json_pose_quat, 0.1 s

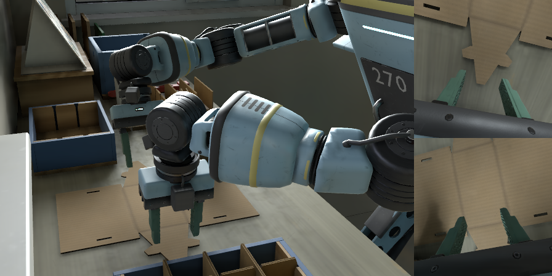R 591 -224 831, 2 42 -91, 100 -6 -1, 56. L 611 33 817, 0 -12 -99, -100 6 0, 56. Camera 816 655 1268, -36 -85 -40, -92 39 0
{"right": {"position": [0.591, -0.224, 0.831], "rotation": [0.149, -0.713, -0.668, -0.152], "gripper": 0.056}, "left": {"position": [0.611, 0.033, 0.817], "rotation": [0.043, 0.683, -0.728, 0.043], "gripper": 0.056}}

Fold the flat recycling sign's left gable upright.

{"right": {"position": [0.593, -0.215, 0.810], "rotation": [0.148, -0.714, -0.668, -0.152]}, "left": {"position": [0.611, 0.036, 0.787], "rotation": [0.013, 0.684, -0.729, 0.015]}}
